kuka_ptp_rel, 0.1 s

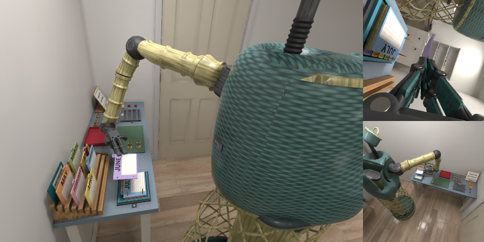R joints 104 47 8 91 19 -84 -71, 530 -360 949, -38 91 -15, -8 13 99, 3. Torso joints 825. Base. Camera 441 429 1596, -23 -84 -50, -97 21 8

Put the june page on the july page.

PTP_REL {A1 -1.65, A2 -0.22, A3 0.44, A4 0.34, A5 0.19, A6 0.47, A7 -0.26}
GRIP(0.0)
